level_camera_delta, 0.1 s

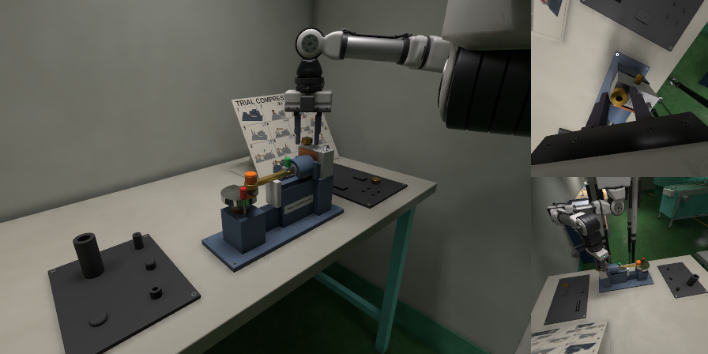R 104 194 727, 0 100 0, 98 0 -21, 36. Base. Camera 382, -1 38 93, 100 2 0

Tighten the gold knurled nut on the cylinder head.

R500500500500441500500 B500500500
